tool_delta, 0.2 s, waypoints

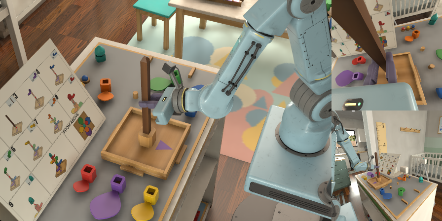R -40 848 884, -89 30 35, 36 0 93, 17. Base. Camera 1036, 1 71 70, 100 -1 0

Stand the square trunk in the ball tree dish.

R486500504500500500483
